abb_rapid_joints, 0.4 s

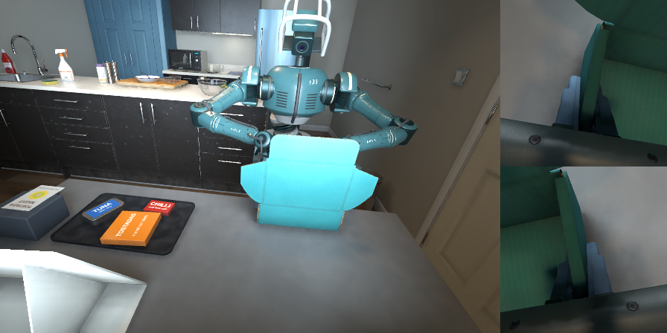R joints 73 31 -87 94 45 -71 67, 577 -115 29, 54 1 -84, 3 -100 2, 9. L joints 72 32 -85 94 44 -72 68, 583 125 34, 54 1 -84, 2 -100 0, 10. Torso joints 339. Base. Camera 1186 -106 477, -89 -7 -46, -10 99 5
T_ROB_R: MoveAbsJ [73.0,31.4,-87.2,94.3,44.7,-71.4,67.4], vmax, fine, tool0;
T_ROB_R: g_MoveTo 9.1;
T_ROB_L: MoveAbsJ [71.9,32.1,-84.6,93.7,44.4,-72.5,68.2], vmax, fine, tool0;
T_ROB_L: g_MoveTo 9.6;
Set_torso [338.8];
Set_base [0.0,0.0,0.0];

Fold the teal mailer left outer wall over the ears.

T_ROB_R: MoveAbsJ [72.9,31.3,-87.5,94.0,44.0,-71.0,67.2], vmax, fine, tool0;
T_ROB_R: g_MoveTo 0.0;
T_ROB_L: MoveAbsJ [69.9,32.1,-85.4,93.4,41.6,-70.0,69.2], vmax, fine, tool0;
T_ROB_L: g_MoveTo 8.0;
Set_base [-0.2,-0.1,0.0];
